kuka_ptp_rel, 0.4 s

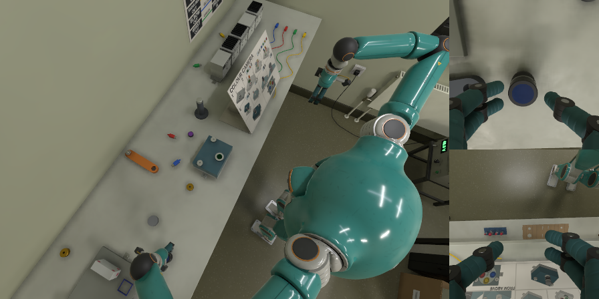R joints 106 112 -81 134 111 -88 -61, 300 -355 241, -1 0 -100, -25 97 1, 49, tips 0 -34 145, 12 33 147, -12 32 147. L joints 66 104 -80 99 -78 61 -73, 365 538 60, 0 -1 -100, 15 -99 0, 48, tips 0 33 145, 12 -32 146, -12 -32 146. Torso joints 464. Base. Camera 250 337 969, 24 -31 -92, -77 -64 2

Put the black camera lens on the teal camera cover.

R: GRIP(49.7)
L: PTP_REL {A1 -1.46, A2 -1.48, A3 -0.64, A4 -0.63, A5 -0.91, A6 -2.14, A7 0.45}
L: GRIP(48.1)
